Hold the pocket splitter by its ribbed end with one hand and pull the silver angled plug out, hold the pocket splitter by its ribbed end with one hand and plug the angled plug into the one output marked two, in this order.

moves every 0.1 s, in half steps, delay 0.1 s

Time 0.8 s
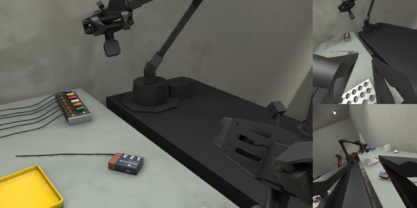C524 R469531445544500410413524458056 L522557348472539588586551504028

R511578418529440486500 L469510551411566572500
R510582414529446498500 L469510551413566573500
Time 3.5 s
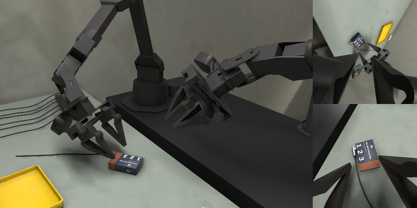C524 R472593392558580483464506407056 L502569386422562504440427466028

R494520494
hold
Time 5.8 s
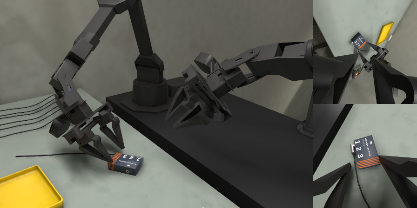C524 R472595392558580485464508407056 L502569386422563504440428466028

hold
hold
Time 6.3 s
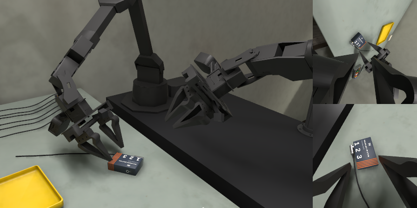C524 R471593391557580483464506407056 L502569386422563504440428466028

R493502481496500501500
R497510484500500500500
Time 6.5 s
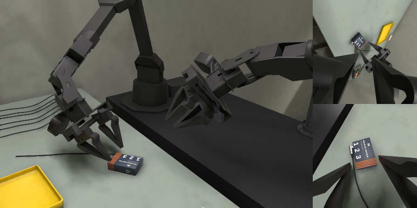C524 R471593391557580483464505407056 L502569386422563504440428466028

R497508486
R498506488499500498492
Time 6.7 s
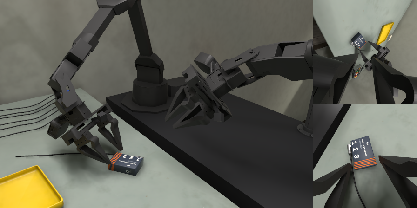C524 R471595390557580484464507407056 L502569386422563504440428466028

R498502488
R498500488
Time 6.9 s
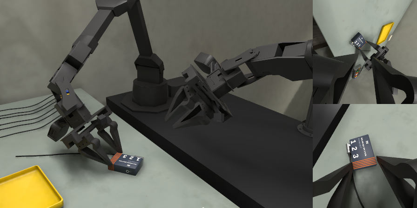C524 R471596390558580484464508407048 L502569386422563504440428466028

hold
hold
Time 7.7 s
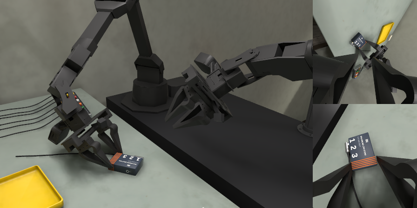C524 R471598391559580485464509407048 L502569386422563504440428466028

hold
R498492488496500501460
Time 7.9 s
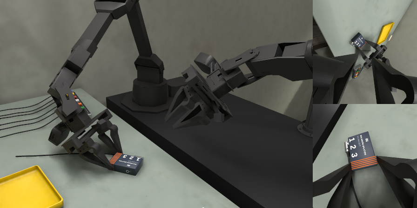C524 R471599391559580486464510407048 L502569386422563504440428466028

R498490488496500501460
R498490488496500501490
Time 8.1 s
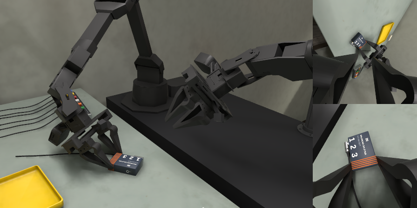C524 R471599390559580486464510407045 L502569386422563504440428466028

R496490489496500501490
R497490491496500501490
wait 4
R495470491497502503500 L494484502
R494448494499508503500 L487484500503500503500
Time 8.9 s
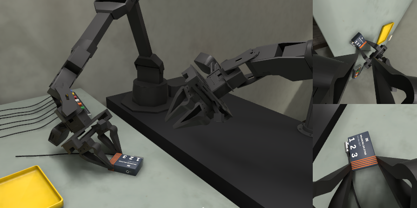C524 R471599390559580486464510407045 L502569386422563504440428466028

R498422494509524495500 L481484500
R502400493518540485500 L473484501
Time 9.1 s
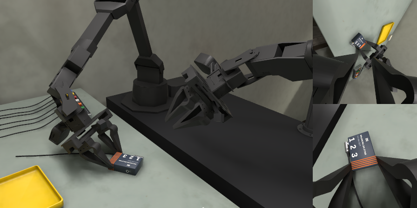C524 R471598391559580487462513408045 L501570385422563504440428467028

R506402498526554478500 L469482502
R508418504532560476500 L468482507506500504500
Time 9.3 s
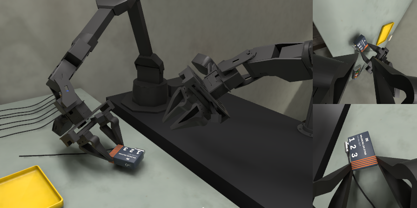C524 R472592391561578486452522415045 L500570385422563504440428466028

R508432506534562475500 L469480509
R511442507537562474500 L470480511
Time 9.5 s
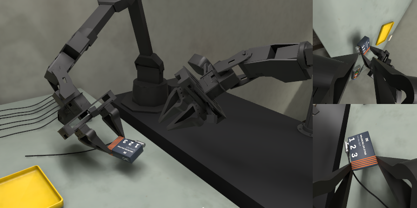C524 R472588392563576483440535428045 L498570385422563504440428466028

R508450504536564475500 L468482507505500502500
R505454502534564475500 L468482505
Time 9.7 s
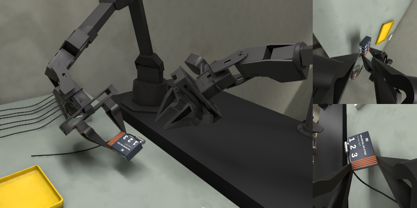C524 R473585392566573482431548445045 L496570386422563504440428466028

R503458501530560477500 L469482502
R503462501527554480500 L471482502
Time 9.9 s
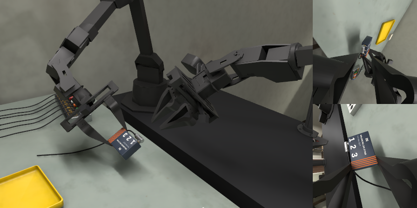C524 R474583393567571478427558465045 L494570386422563505440428466028

R503466501518542485500 L478480504503498503500
R503470501511528490500 L483480506
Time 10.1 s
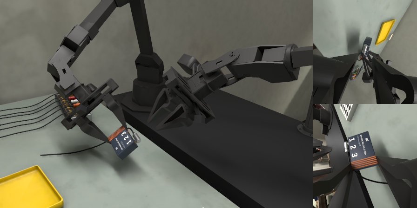C524 R474582393568569475427565482045 L492571386423563504440428466028

R502472499502516495500
hold
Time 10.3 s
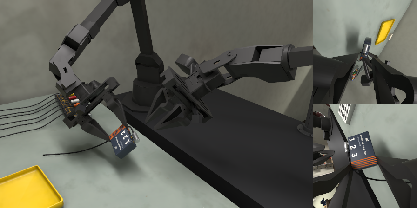C524 R475582394568568474428568490045 L491571386423563504440428465028

hold
L494478502
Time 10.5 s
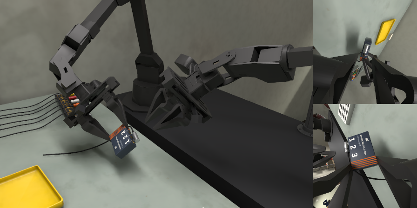C524 R475582394568568473428569492045 L491571386423563504440428465028

L494480502
L494486500
L491494499502502506500
L484502497503502508500
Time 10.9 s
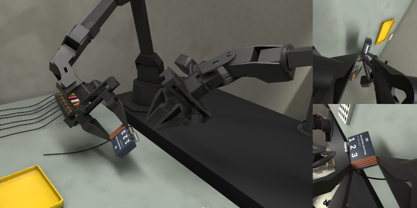C524 R475582394568568473428569492045 L491571386423563504440428465028

L477510495501504510500
L468510494501504510500
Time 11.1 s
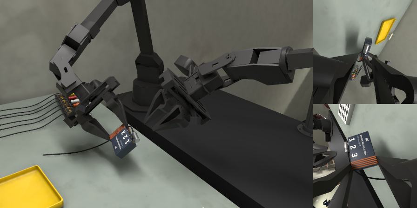C524 R475582394568568473428569492045 L490572386422562505440428465028

L462506494502504512500
L464504494
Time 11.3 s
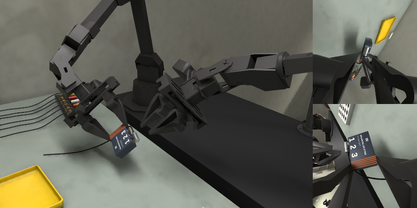C524 R475582394568568473428569492045 L488574386420560506442426466028

L466498495
L470492500
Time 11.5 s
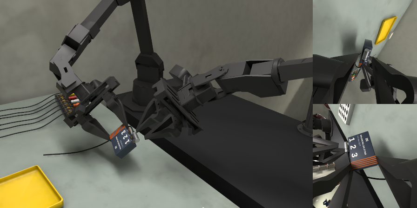C524 R475582394568568473428569492045 L486576385420559506442425467028

L475490502502500506500
L480486503
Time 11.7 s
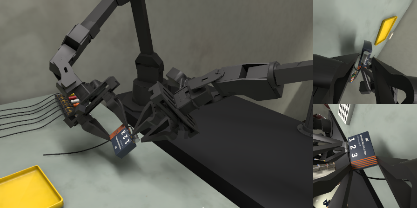C524 R475582394568568473428569492045 L484577385420559506443425467028

L484484503
hold
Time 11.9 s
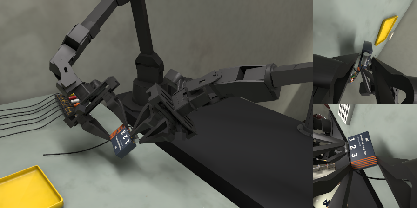C524 R475582394568568473428569492045 L483578385419559506443425467028

hold
hold
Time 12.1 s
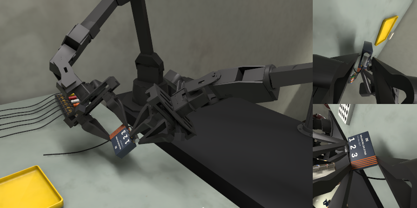C524 R475582394568568473428569492045 L483578385419559506443425467028

L492476501502502506500
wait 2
L495462498504500505500
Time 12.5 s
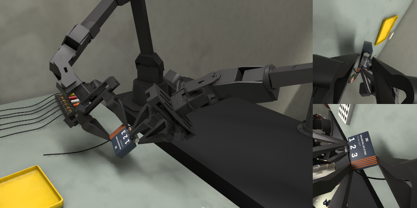C524 R475582394568568473428569492045 L482578385419559506443425467028

L499450496505500507500
L501448496
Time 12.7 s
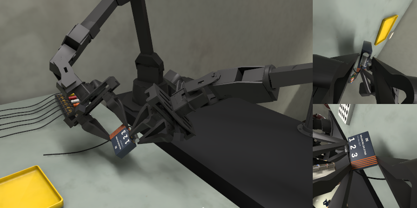C524 R475582394568568473428569492045 L482578385419559506443425467028

L501446496
L499444496505500509472
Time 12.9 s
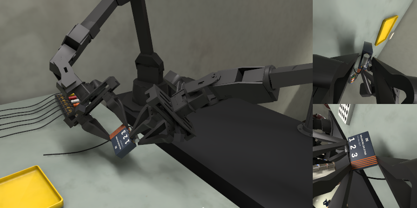C524 R475582394568568473428569492045 L483579384419559506443425467028

hold
hold
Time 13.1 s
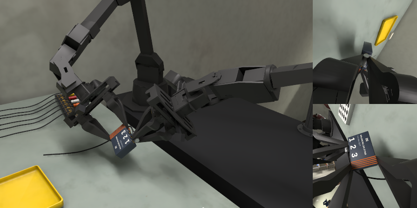C524 R475582394568568473428569492045 L483578384419559506443425468010

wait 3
R488482496495506504500 L503442508507502508500
R478486497496508506500 L509436518508504510500
R470490498498512507500 L515430531508506510500
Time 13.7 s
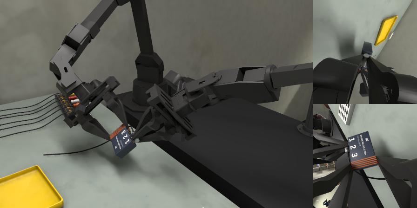C524 R475582394568568473428569492045 L483578384419559506443425468010

R460492499498514507500 L519424542508508512500
R452496502500516506500 L527416552510512511500
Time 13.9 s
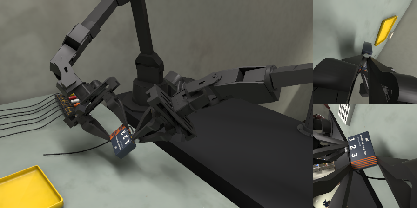C524 R475582394568568473428568491045 L483578384419559506443425468010

R444500505503520508500 L533410563511514513500
R436502506505522507500 L537406570
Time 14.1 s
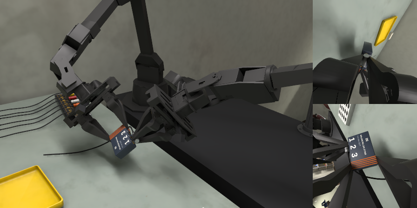C524 R475582393567568472427568491045 L483578384419559506443424468010

R432504507505524507500 L540404577514516514500
R431504509 L543400580
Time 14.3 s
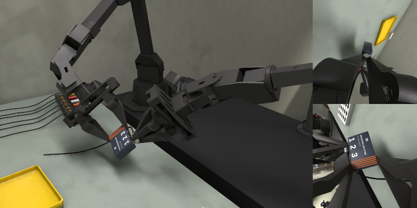C524 R474582393567569472427567491045 L483578384419559506443424468010

R431504509506526506500 L545400584
R443502507503522503500 L543406578514516514500
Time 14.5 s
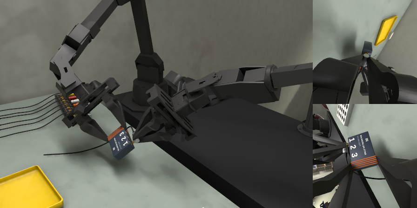C524 R473583394565570472426566493045 L483577384419558506443424468010

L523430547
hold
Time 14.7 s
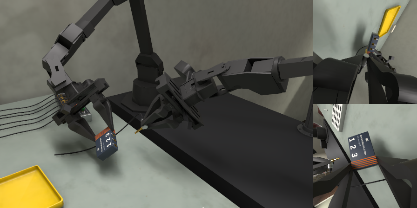C524 R465583395562572467424566501045 L489574394419557513442424470010

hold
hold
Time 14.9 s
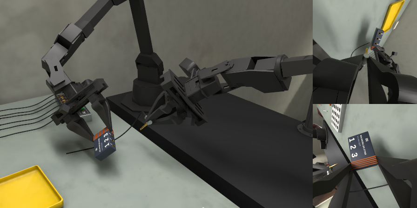C524 R465584395561572467424565501045 L489573395419556514442424471010

hold
hold
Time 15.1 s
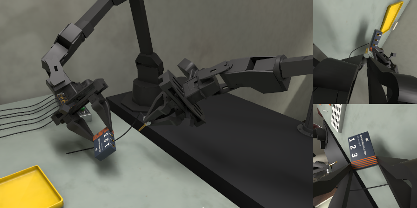C524 R465584395561572467424565501044 L489573394418556513443424470010

R501492496498488501500 L481456500512496511500
R495492493496474501500 L463468498515492514500
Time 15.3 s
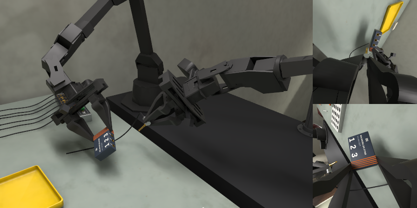C524 R465584395561572467424565501044 L489573394418556513443424470010

R492490488496462501500 L444474497519488517500
R490488484494458500500 L432488492519488517500
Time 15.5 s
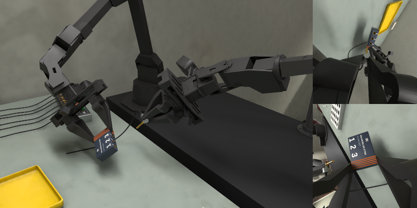C524 R465584395564572472425566496045 L487571394416553514446424465010

R491488486496466499500 L440490492514492514500
R493488487496474499500 L455486493510496511500
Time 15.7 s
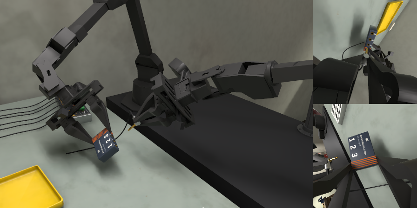C524 R464584394567571479426566487045 L482573393414550513450424460010

hold
R497486491496492501500
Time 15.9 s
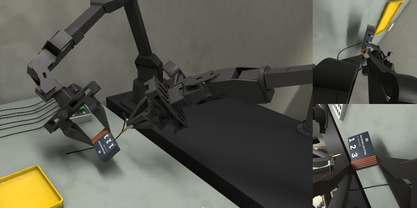C524 R464584394569571483427566482045 L478574392413548512451423458010

R499486492
hold
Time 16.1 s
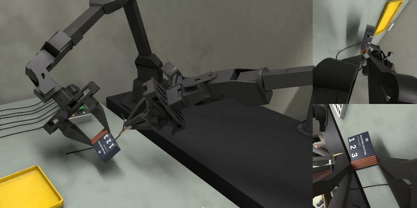C524 R464584394569571484428566481045 L478574392413548512452423458010

L493476505
L488480502
L485486499503498503500
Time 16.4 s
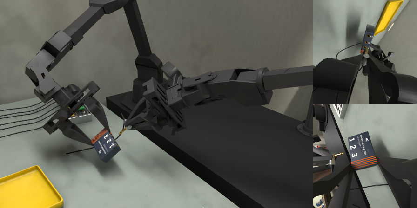C524 R464584394569571485428566481044 L478574392413548513452423458010

L482490496
L481490494
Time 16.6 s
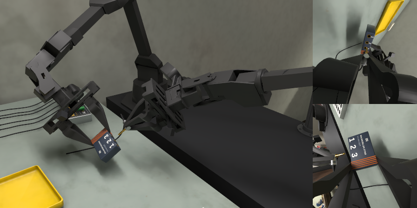C524 R464584394569571485428566481044 L477575392413548513451423458010

L483488495
L486484496
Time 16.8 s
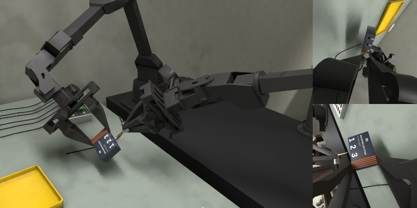C524 R464584394569571485428566481044 L476576391413548512451423458010

hold
hold
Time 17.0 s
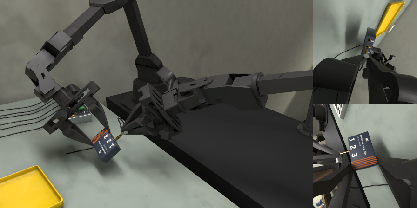C524 R464584394569571485428566481044 L476577391413549512451423458010

hold
L490476501502498506500
hold
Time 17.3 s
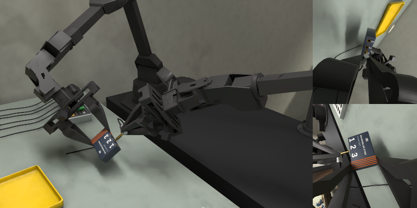C524 R464584394569571485428566481044 L476577391413549512451423458010

L489478500
L489478500
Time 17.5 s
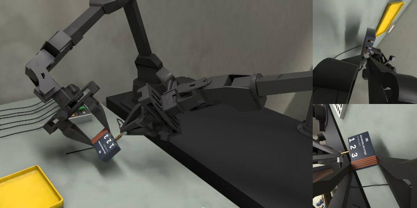C524 R464584394569571485428566481044 L475577391413548511452423458010

L489478500
L489478498
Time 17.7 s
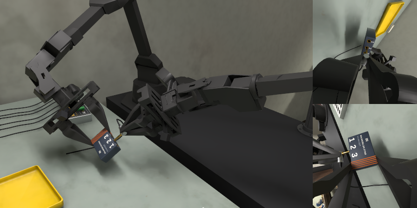C524 R464584394569571485428566481044 L475577391413548511452423458010

L485480495503498503500
L483482493
L480484492
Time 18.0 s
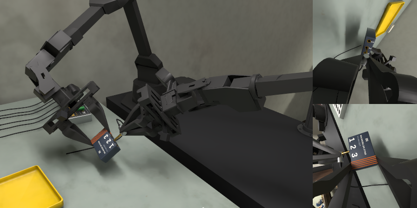C524 R464584394569571485428566481044 L475578391413548511452423458010

L480486490504496505500
L480486490
